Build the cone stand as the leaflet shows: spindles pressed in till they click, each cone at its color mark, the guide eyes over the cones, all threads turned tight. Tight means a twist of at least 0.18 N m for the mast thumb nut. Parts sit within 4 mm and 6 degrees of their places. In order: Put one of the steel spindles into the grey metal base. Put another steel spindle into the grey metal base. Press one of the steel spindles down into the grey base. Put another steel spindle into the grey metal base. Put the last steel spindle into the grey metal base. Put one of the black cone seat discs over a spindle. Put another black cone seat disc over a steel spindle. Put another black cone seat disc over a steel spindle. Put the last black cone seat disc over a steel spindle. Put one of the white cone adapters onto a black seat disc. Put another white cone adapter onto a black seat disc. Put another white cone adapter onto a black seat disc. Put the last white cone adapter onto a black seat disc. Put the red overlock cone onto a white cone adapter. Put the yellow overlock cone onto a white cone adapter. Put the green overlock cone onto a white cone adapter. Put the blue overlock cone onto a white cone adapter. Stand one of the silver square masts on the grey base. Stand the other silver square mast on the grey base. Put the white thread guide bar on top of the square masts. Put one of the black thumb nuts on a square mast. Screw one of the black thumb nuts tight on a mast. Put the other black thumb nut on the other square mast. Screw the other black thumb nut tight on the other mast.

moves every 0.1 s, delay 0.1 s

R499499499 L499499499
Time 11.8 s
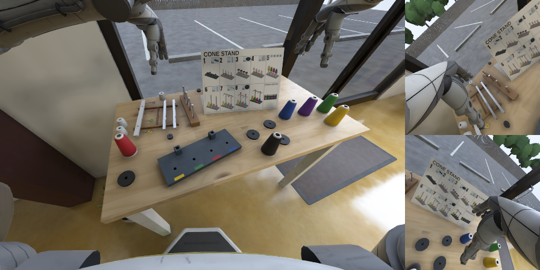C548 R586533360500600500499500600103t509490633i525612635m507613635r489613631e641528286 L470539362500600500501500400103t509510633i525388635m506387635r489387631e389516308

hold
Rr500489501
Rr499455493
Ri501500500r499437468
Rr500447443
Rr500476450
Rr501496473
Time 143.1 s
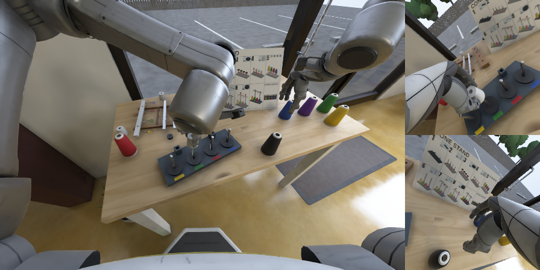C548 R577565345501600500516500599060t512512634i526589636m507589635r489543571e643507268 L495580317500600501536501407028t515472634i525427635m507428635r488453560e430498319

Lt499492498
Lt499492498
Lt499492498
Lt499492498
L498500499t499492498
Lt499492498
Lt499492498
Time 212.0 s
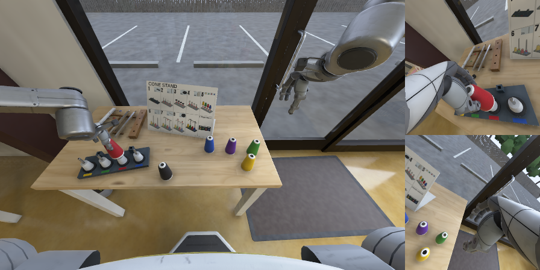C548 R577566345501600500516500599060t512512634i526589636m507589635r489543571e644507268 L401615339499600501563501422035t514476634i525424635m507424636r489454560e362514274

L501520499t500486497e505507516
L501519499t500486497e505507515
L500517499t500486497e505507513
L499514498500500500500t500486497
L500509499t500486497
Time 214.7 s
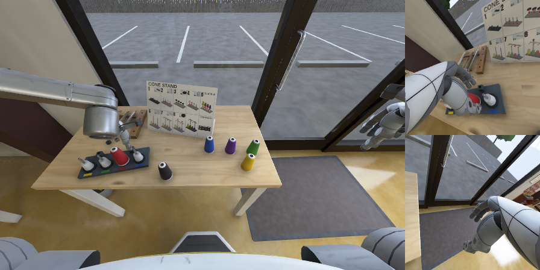C548 R622571310500600501572500570060t512512634i526589636m507589635r489543571e652521218 L423611339499600501557501418050t513482635i526416636m507416636r489457570e372511290

R508500491499504499500 L553500497500504499500e542502542
R503499495 L553500497500504499500
L553501497500504500500
L553501498499505500500
L553500498499505499500
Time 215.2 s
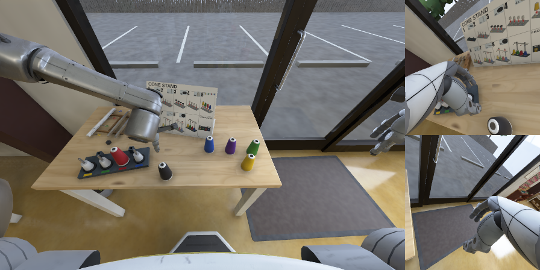C548 R627572306500600500576500565060t512512634i526589636m507589635r489543571e651522213 L455612337499600501549501413050t513482635i526416636m507416636r489457571e395513312

L552500497500504499500
L552500497501504499500e551505521
L552500497501504499500
L553500497500505499500
L552500498500505500500
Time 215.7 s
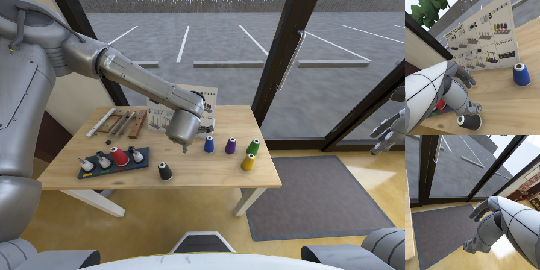C548 R627572306500600500576500565060t512512634i526589636m507589635r489543571e651522213 L482612336499600501543501410050t513482635i526416636m507416636r489457571e422515325

L552500498500504500500
L552500497500504499500
L552500497500505499500
L552500498500505499500
L552500497500504499500
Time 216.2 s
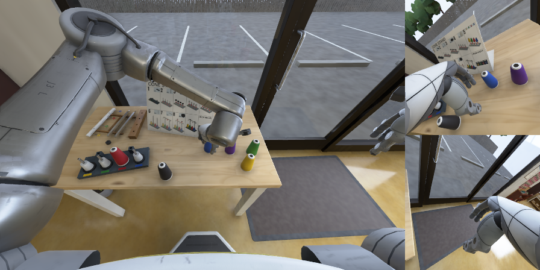C548 R626572306500600500576500565060t512512634i526589636m507589635r489543571e651522213 L514613335499600500535501406050t513482635i526416636m507416636r489457571e448520328

L552500497501504499500
L552500498501505499500
L552500498501505498500
L552501498501504498500
L551503498501504499500
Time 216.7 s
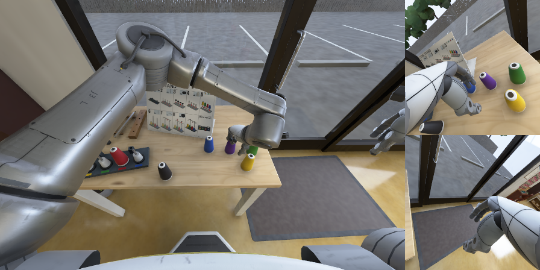C548 R626572306500600500576500565060t512512634i526589636m507589635r489543571e650522213 L540613334499600500528500404050t513482635i526416636m507416636r489457571e472524325

L543509498500504499500
L530517499500504499500e521526494
L515519500e510531499
L504517500e502526501
L499511500501501498500e499517502
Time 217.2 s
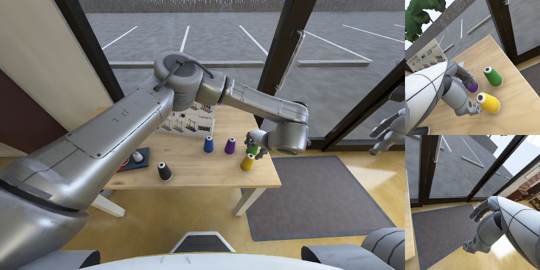C548 R626572306500600500576500565060t512512634i526589636m507589635r489543571e650522214 L560621333499600500522500402050t513482635i526416636m507416636r489457571e487535321

hold
hold
hold
hold
hold
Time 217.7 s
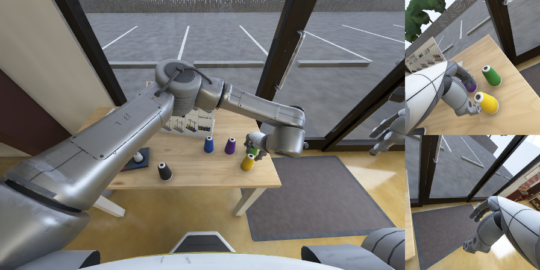C548 R626572306500600500576500565060t512512634i526589636m507589635r489543571e650522213 L561623333500600500521500402050t513482635i526416636m507416636r489457571e487539321

hold
R498498499 L497499499
hold
hold
hold
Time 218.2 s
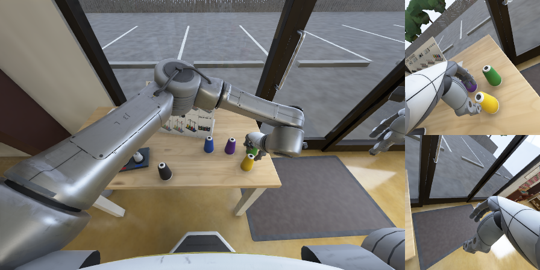C548 R626572306500600500576500565060t512512634i526589636m507589635r489543571e650522214 L560623333500600500521500402050t513482635i526416636m507416636r489457571e486539322

L498505499e501508500
L498511499e501516501
L498515500501500501500e500523500
L498517500e501523499
L499518499e500522499
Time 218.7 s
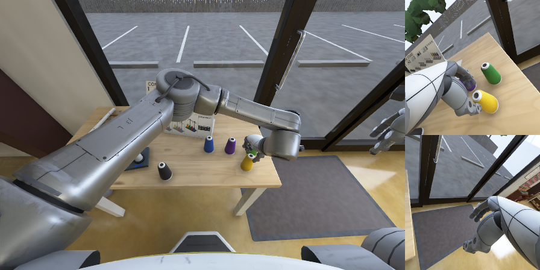C548 R626571306500600500576500565060t512512634i526589636m507589635r489543571e650522214 L560629334499600501521501402050t513482635i526416636m507416636r489457571e486545322

L499517499e498525499
L499514499
L499510499
L499506498
L499503499
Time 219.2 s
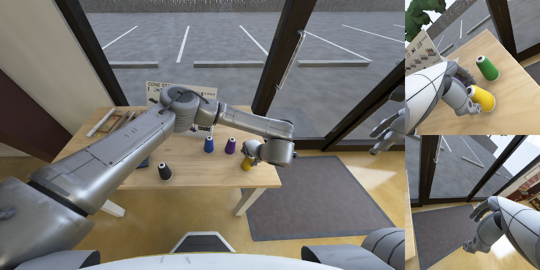C548 R626572306500600500576500565060t512512634i526589636m507589635r489543571e650522214 L560636334499600501521501402050t513482635i526416636m507416636r489457571e486555321

L499501499
hold
hold
Lt501497500i500502500m499503500
Lt501494500i500505500m499506500
Li500505500
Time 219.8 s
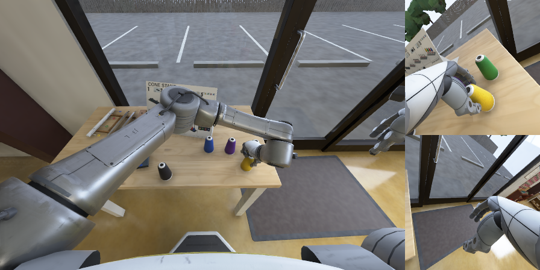C548 R626572306500600500576500565060t512512634i526589636m507589635r489543571e650522214 L560638334499600501521501402047t513481635i526417636m507417636r489457571e486555321

Lt501494500i500506500m500506500
Lt501495500i500506500m500506500
Lt500500499i500506500m500501500
Lt501494498i500502499m500503498
Lt501487497i499503498m500505497r500499497
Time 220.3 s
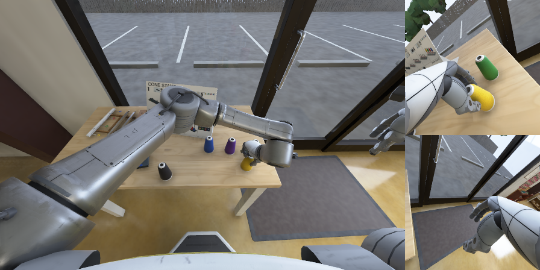C548 R626572306500600500576500565060t512512634i526589636m507589635r489543571e650522214 L560637334499600501521501402038t514477635i526424636m507423636r489457571e486555321

Lt501484497i499504499m500506498r500500497
Lt501486498i499506499r500500497
R498499499 Lt501487498r500500497
Lt501487497m500507498r500500497
Lt501487497r500500497
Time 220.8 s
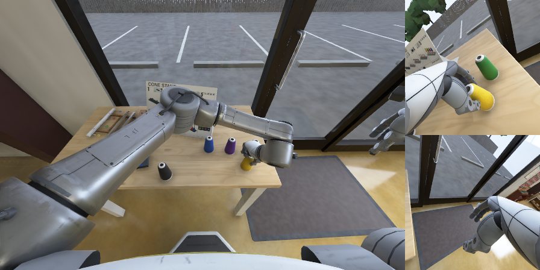C548 R626572306500600500576500565060t512512634i526589636m507589635r489543571e650522214 L560638334499600501521501402036t514475634i526423635m507423635r489456567e486555321

Lt501487497i499507498r500499497
Lt501487497r500499497
Lt501486497r500499497
Lt501486497i499507499r500499498
Lt501486497r500499498
